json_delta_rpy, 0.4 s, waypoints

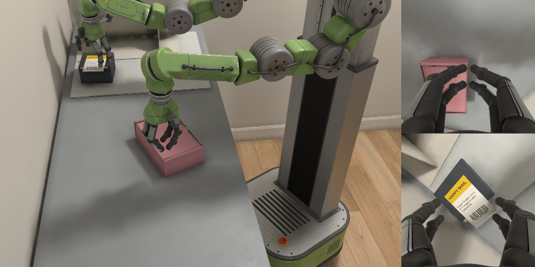R 558 -550 128, -3 -20 -98, -22 96 -19, 101, tips 18 -58 147, 18 59 147, -18 58 147, -18 -59 147. L 623 33 135, 3 -1 -100, 100 -9 3, 5, tips 18 11 146, 18 -10 147, -18 -10 146, -18 10 146. Base. Camera 1112 911 987, -45 -63 -63, -82 58 0

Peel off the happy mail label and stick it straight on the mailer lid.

{"right": {"position": {"x": 6.5, "y": 8.8, "z": 1.4}, "rotation": {"roll": -3.4, "pitch": -0.9, "yaw": -14.2}, "grip": 0.69, "thumb": {"thumb_x": 0.0, "thumb_y": 6.8, "thumb_z": 0.0}, "index": {"index_x": 0.0, "index_y": -7.9, "index_z": 0.0}, "middle": {"middle_x": 0.0, "middle_y": -8.0, "middle_z": 0.0}, "ring": {"ring_x": 0.0, "ring_y": 8.0, "ring_z": 0.0}}, "left": {"thumb": {"thumb_x": 0.0, "thumb_y": 0.2, "thumb_z": 0.1}, "index": {"index_x": 0.0, "index_y": 0.0, "index_z": -0.2}, "middle": {"middle_x": 0.0, "middle_y": 0.3, "middle_z": 0.4}, "ring": {"ring_x": 0.0, "ring_y": 0.3, "ring_z": 0.1}}, "base": {"forward": 0.0, "left": 0.1, "turn_left": 0.0}}
